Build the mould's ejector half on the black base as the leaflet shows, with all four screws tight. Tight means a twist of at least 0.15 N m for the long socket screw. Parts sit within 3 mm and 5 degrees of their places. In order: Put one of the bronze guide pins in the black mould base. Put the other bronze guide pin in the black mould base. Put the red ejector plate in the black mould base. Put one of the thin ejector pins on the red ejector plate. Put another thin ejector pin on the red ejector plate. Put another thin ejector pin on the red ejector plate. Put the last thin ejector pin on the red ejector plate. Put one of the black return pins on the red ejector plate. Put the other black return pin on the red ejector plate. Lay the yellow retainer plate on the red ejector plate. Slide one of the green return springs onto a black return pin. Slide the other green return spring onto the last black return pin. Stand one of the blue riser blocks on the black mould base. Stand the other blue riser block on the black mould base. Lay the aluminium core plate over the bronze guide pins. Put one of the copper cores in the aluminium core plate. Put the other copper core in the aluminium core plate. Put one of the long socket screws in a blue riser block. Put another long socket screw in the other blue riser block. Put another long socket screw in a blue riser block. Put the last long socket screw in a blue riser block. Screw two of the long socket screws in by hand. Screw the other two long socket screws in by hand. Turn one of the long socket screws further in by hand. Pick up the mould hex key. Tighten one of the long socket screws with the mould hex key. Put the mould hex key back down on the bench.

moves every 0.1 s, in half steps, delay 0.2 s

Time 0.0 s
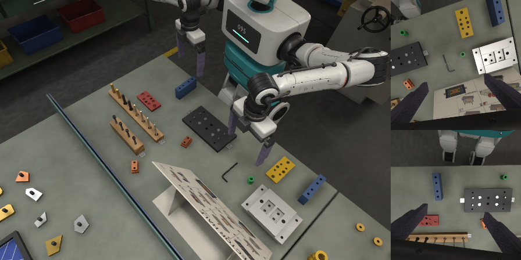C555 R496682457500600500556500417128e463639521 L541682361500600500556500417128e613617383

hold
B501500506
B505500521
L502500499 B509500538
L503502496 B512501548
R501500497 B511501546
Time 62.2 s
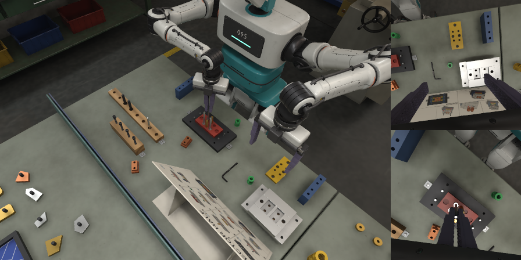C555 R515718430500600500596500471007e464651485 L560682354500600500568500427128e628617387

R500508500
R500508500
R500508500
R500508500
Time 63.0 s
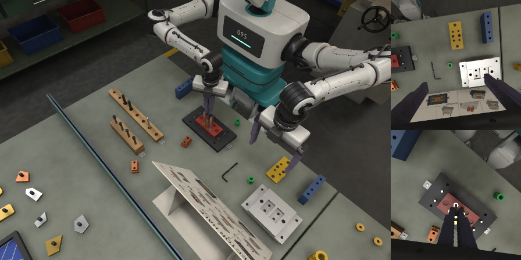C555 R515722429500600500596500471007e464653485 L560682354500600500568500427128e628617387

hold
hold
R500500500500502500512
hold
R500500500500500500500
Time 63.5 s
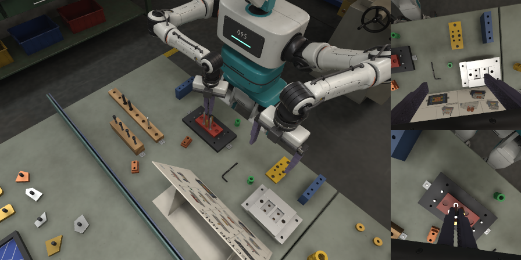C555 R515722429500600500596500471007e464653485 L560682354500600500568500427128e628617387

hold
hold
hold
R500484500
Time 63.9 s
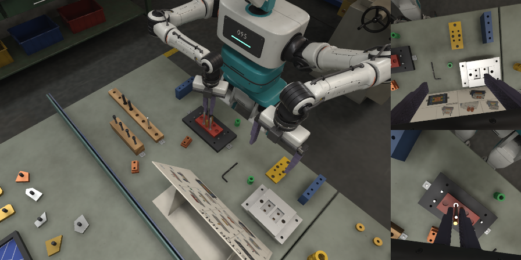C555 R515722429500600500596500471019e464653485 L560682354500600500568500427128e628617387

R500458500
R487438499500500500511
R464434495
R430454488e483480525
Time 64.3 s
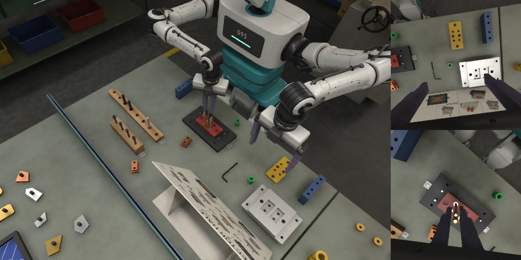C555 R515716429500600499596500471028e464649485 L560682354500600500568500427128e628617387

R396488485e472494537
R373512480
R369520479
R369518479
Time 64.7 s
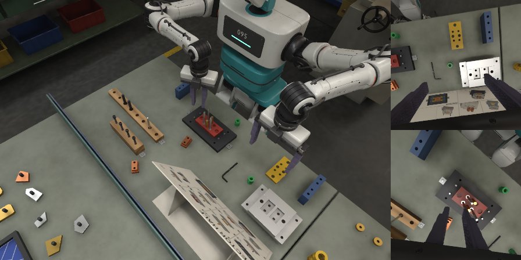C555 R497709427500600500596500471030e459648493 L561682354500600500568500427128e628617387

R369518479
R373518480
R381516483e500506497
R409518485e503504497
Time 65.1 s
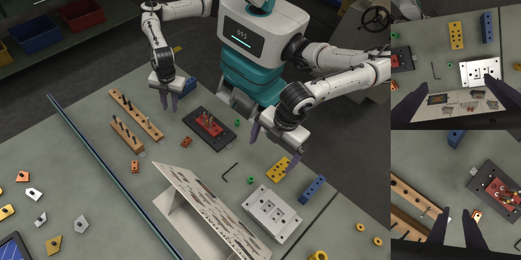C555 R469713423501600500596499471030e456652497 L560682354500600500568500427128e628617387

R444524490
R476522494
R491512498
hold
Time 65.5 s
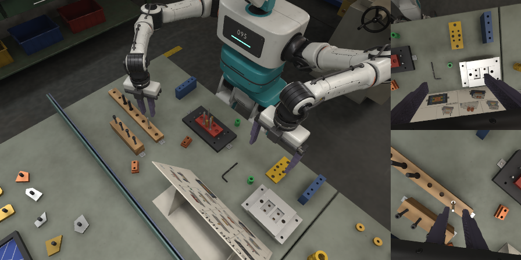C555 R452717421501600500596499471030e456654496 L560682354500600500568500427128e628617387

hold
R501518499
R500538497
R500546500
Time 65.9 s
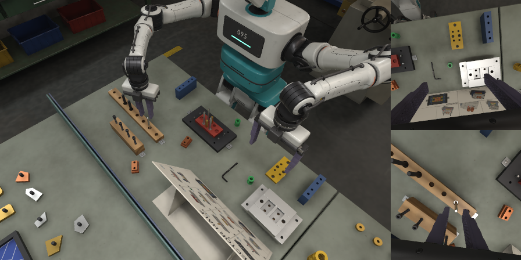C555 R451718421500600500596500471030e456655496 L560682354500600500568500427128e628617387

R500540500500500500470
R500522500
hold
hold
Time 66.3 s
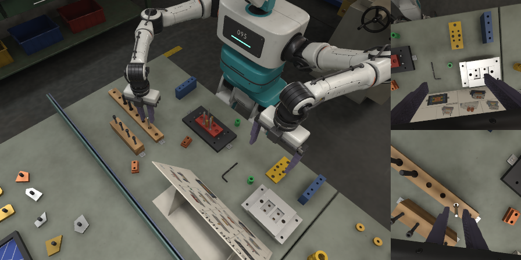C555 R451727420500600500596500471029e456659496 L560682354500600500568500427128e628617387

R500500500
hold
R500496500
R500478500
R501458499
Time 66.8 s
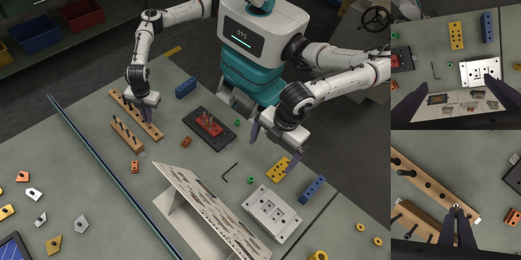C555 R451727420500600500596500471007e456659496 L560682354500600500568500427128e628617387

R503448500
R506444500e504466498
R518444500
R538450502
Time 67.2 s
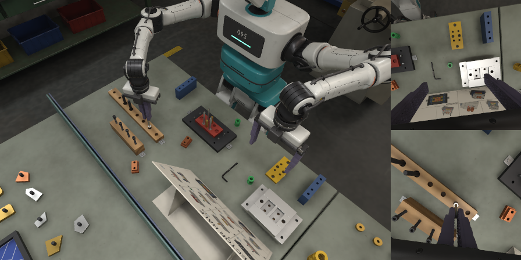C555 R451718420500600500596500471007e456654496 L560682354500600500568500427128e628617387

R575458503
R606464504
R624470506
R628470504e521476476
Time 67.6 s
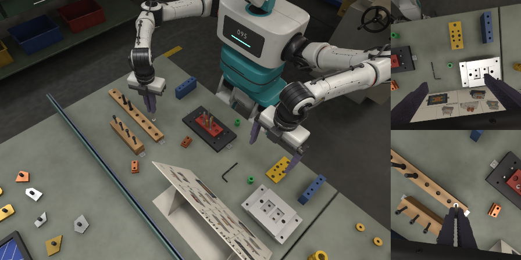C555 R464708421500600499596500471007e457649495 L560682354500600500568500427128e628617387

R628470504e529472467
R626470506e533472466
R628470507e539476460
R626472506e547480453
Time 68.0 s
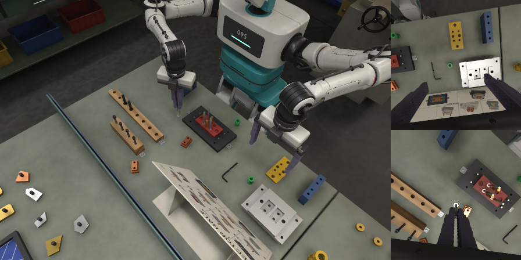C555 R491701421499600500596501471007e463643489 L561682354500600500568500427128e628617387

R615484503e546486458
R595500502e540494464
R560532502e521512476
R526560501e502528489
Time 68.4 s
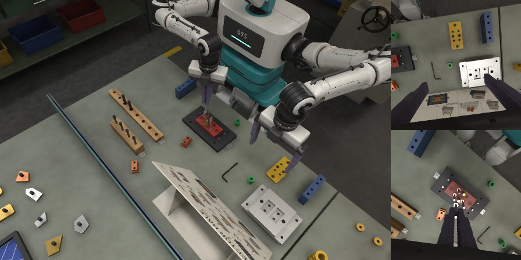C555 R517697422499600500596501471007e472640480 L561682354500600500568500427128e628617387

R506576500e494536495
R499574499
R497560500500500500500
R499544501
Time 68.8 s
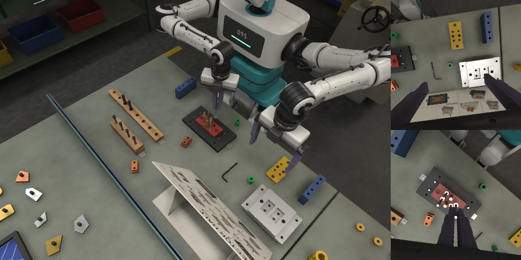C555 R522710422500600500596500471007e472647478 L560682354500600500568500427128e628617387

R500524500
hold
R500500500
hold
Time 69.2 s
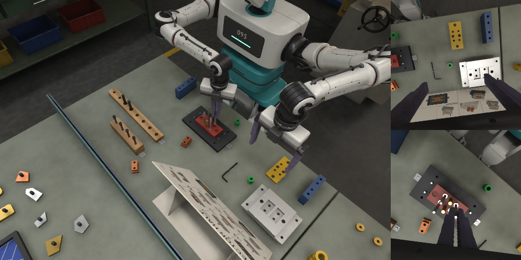C555 R522718422500600500596500471007e472650478 L560682354500600500568500427128e628617387

hold
R499504501
R497510500
R499510499
R500508500
R501508501
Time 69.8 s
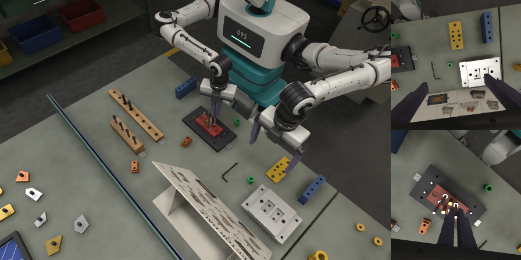C555 R522719422500600500596500471007e471651478 L560682354500600500568500427128e628617387

R500508500
R500508500
R500508500
hold
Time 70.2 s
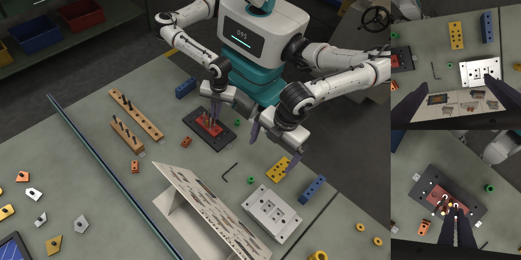C555 R522721422500600500596500471007e471652477 L560682354500600500568500427128e628617387

hold
R500502500500500500512
hold
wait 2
R500500500
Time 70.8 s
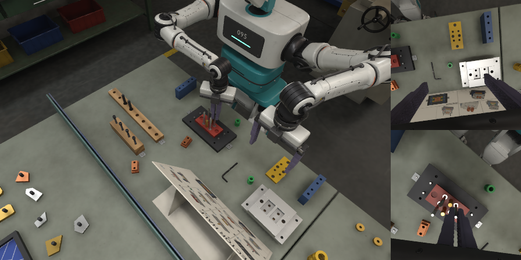C555 R522722422500600500596500471009e471652477 L560682354500600500568500427128e628617387

hold
R500496500
R500476500
R497454500500500500515
R489438503500496500500
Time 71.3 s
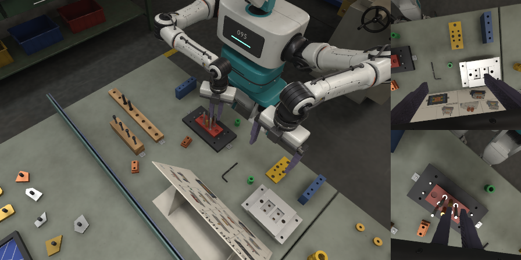C555 R522721422500600500596500471019e471651478 L560682354500600500568500427128e628617387

R472434510500494500500
R437458519500488500500e464478540
R402490528500480500500e445496558
R386510535503474500500e439514569
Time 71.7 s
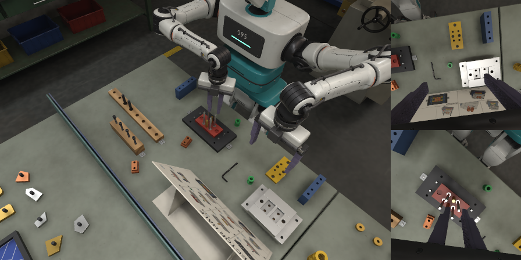C555 R518708424500600499597500474034e467646483 L561682354500600500568500427128e628617387

R382514536501474501500e443518573
R382514536500476500500e449516575
R383512535500474500500
R383512535501474501500
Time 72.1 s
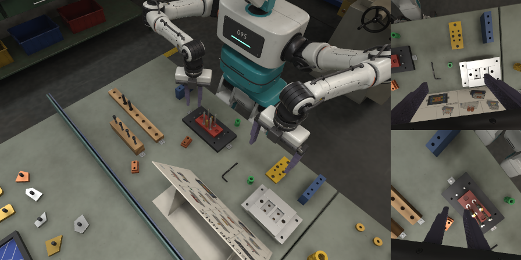C555 R493710431500600500600500493034e455649499 L560682354500600500568500427128e628617387

R383512535500476503500
R383514535500474503500
R382512536500474503500
R382512536501474501500e487504550
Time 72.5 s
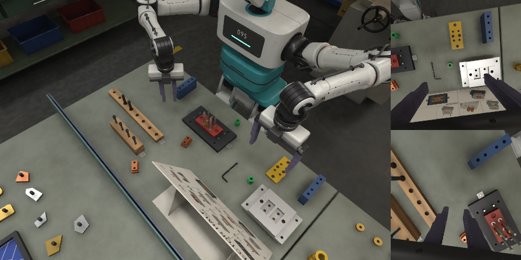C555 R468712440500600500599500512034e448653514 L560682354500600500568500427128e628617387

R383514535501474501500
R383512535499476501500
R384512536499476501500
R394512531500476503500
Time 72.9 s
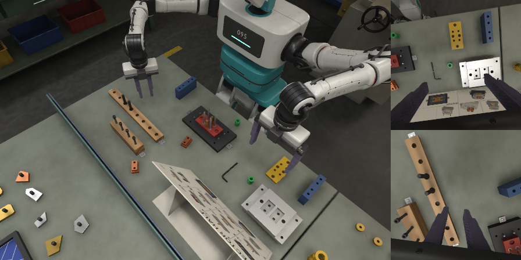C555 R442715448501600500595499531034e446655523 L561682354500600500568500427128e628617387

R409512526500480503500
R440516516500486503500
R469522507
R487516502500498503500
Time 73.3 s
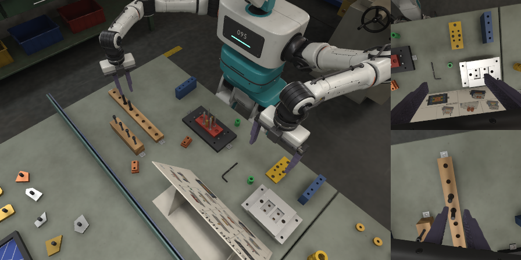C555 R420718455501600500589499545034e445657525 L560682354500600500568500427128e628617387

R497506500
hold
hold
R503520500e500500503
